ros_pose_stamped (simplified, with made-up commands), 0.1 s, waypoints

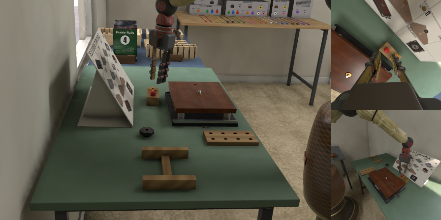R 783 -136 119, 10 -2 -100, 91 -41 9, 33. Base. Camera 381 1252 577, 23 -89 -38, -96 -27 4
pose: {position: {x: 0.7833, y: -0.1358, z: 0.1194}, orientation: {x: 0.839, y: 0.541, z: 0.036, w: 0.033}}
gripper: {position: 0.0329}
base: {forward: 0.0000, left: 0.0000, turn_left: 0.000}

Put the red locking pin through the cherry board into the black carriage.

pose: {position: {x: 0.7979, y: -0.1324, z: 0.0976}, orientation: {x: 0.842, y: 0.540, z: 0.004, w: 0.001}}
base: {forward: -0.0009, left: -0.0006, turn_left: 0.000}
